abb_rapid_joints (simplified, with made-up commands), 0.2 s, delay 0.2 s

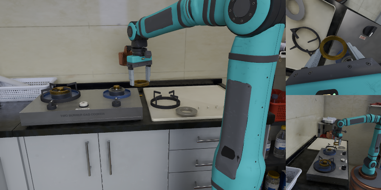R joints -25 -7 107 -1 79 -9, 540 218 152, 0 -1 -100, -56 83 -1, 83. Camera -461 302 402, 95 -9 -30, -10 -99 -2
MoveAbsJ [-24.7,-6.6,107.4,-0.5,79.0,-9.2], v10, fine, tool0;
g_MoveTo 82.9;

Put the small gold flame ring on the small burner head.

MoveAbsJ [-30.6,2.8,98.1,-0.4,79.1,0.2], v300, fine, tool0;
g_MoveTo 72.2;
